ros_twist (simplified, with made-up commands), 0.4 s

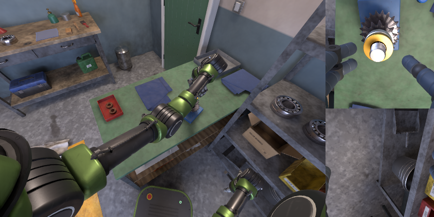R 288 -400 722, 32 -27 -91, 68 -60 42, 126, tips 0 -75 146, 12 74 147, -12 74 147. L 690 -103 1050, -2 -2 -100, 69 73 -3, 58, tips 0 38 145, 12 -37 146, -12 -37 146. Base. Camera 106 9 1642, 58 9 -81, 15 -99 0

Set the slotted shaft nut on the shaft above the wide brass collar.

right_twist: {linear: {x: 0.000, y: 0.000, z: 0.000}, angular: {x: 0.00, y: 0.00, z: 0.00}}
right_gripper: {position: 0.126}
right_thumb: {thumb_x: 0.000, thumb_y: 0.000, thumb_z: 0.000}
right_index: {index_x: 0.000, index_y: 0.000, index_z: 0.000}
right_middle: {middle_x: 0.000, middle_y: 0.000, middle_z: 0.000}
left_twist: {linear: {x: -0.051, y: 0.193, z: -0.048}, angular: {x: 0.02, y: 0.00, z: -0.02}}
left_gripper: {position: 0.059}
left_thumb: {thumb_x: 0.000, thumb_y: 0.000, thumb_z: 0.000}
left_index: {index_x: 0.000, index_y: 0.000, index_z: 0.000}
left_middle: {middle_x: 0.000, middle_y: 0.000, middle_z: 0.000}
cmd_vel: {linear: {x: 0.000, y: 0.000}, angular: {z: 0.000}}
